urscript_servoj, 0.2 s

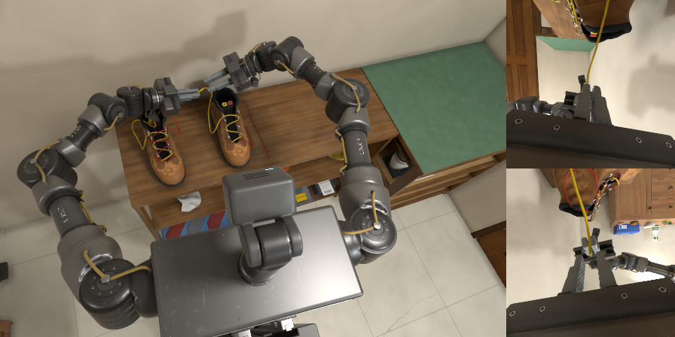R joints 85 21 -89 56 -39 51 42, 667 -28 328, -9 92 -38, -97 -16 -17, 20. L joints 71 30 -78 77 -25 25 53, 664 22 297, 20 -94 -27, 97 15 18, 4. Torso joints 840. Base. Camera -26 91 1196, 39 -19 -90, -24 -97 10
servoj([1.4864, 0.3621, -1.5578, 0.9851, -0.6843, 0.8882, 0.7375]) # right
rq_move(208) # right
servoj([1.2447, 0.5159, -1.3668, 1.3443, -0.4320, 0.4370, 0.9167]) # left
rq_move(245) # left
set_torso([0.840])
set_base([0.000, 0.000, 0.0000])

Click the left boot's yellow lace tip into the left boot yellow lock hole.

servoj([1.4863, 0.3629, -1.5572, 0.9864, -0.6844, 0.8874, 0.7377]) # right
rq_move(254) # left
set_base([0.000, 0.000, -0.0001])
